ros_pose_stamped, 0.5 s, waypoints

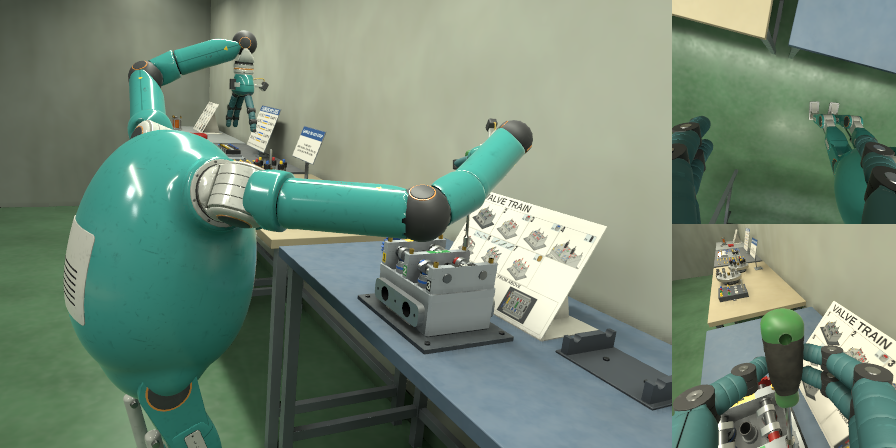R 606 -251 1222, 45 80 -41, 87 -49 0, 25, tips 0 -21 145, 12 21 146, -12 22 146. L 337 430 1255, 0 0 -100, 0 -100 0, 126, tips 0 75 145, 12 -74 147, -12 -74 147. Base. Camera -416 -1158 1400, 56 79 -24, 82 -56 7
right_pose: {position: {x: 0.6064, y: -0.2507, z: 1.2222}, orientation: {x: -0.724, y: -0.425, z: -0.470, w: 0.274}}
right_gripper: {position: 0.0253}
right_thumb: {thumb_x: 0.0000, thumb_y: -0.0209, thumb_z: 0.1452}
right_index: {index_x: 0.0115, index_y: 0.0213, index_z: 0.1462}
right_middle: {middle_x: -0.0115, middle_y: 0.0216, middle_z: 0.1461}
left_pose: {position: {x: 0.3374, y: 0.4296, z: 1.2550}, orientation: {x: 1.000, y: 0.000, z: 0.001, w: 0.001}}
left_gripper: {position: 0.1261}
left_thumb: {thumb_x: 0.0000, thumb_y: 0.0751, thumb_z: 0.1455}
left_index: {index_x: 0.0115, index_y: -0.0740, index_z: 0.1465}
left_middle: {middle_x: -0.0115, middle_y: -0.0740, middle_z: 0.1465}
base: {forward: 0.0000, left: 0.0000, turn_left: 0.000}

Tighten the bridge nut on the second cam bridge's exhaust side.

right_pose: {position: {x: 0.6104, y: -0.2530, z: 1.2222}, orientation: {x: -0.785, y: -0.294, z: -0.512, w: 0.185}}
right_gripper: {position: 0.0108}
right_thumb: {thumb_x: 0.0000, thumb_y: 0.0073, thumb_z: 0.1321}
right_index: {index_x: 0.0115, index_y: -0.0019, index_z: 0.1369}
right_middle: {middle_x: -0.0115, middle_y: -0.0022, middle_z: 0.1357}
left_pose: {position: {x: 0.3374, y: 0.4296, z: 1.2549}, orientation: {x: 1.000, y: 0.000, z: 0.001, w: 0.001}}
base: {forward: 0.0001, left: 0.0000, turn_left: 0.000}
